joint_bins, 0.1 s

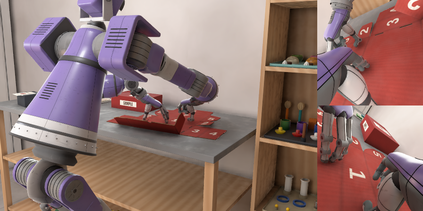R joints 89 15 -69 37 113 -50 -73, 652 -32 15, 10 21 -97, 33 91 23, 29, tips 15 16 107, 16 78 107, 6 43 74, -10 40 66. L joints 65 35 -54 99 52 -57 -1, 520 62 14, 3 -3 -100, -66 75 -4, 96, tips 15 12 123, 21 -106 124, 4 -107 125, -13 -107 122. Torso joints 439. Base. Camera -741 -844 433, 80 56 -21, 58 -82 1

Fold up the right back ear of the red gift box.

124 141 134 141 127 132 126 77 128 128 128 128 128 128 128 128 128 128 128 128 128 128 128 128 129 128 127 237 128 128 128 128 128 128 128 128 128 128 128 128 128 128 128 128
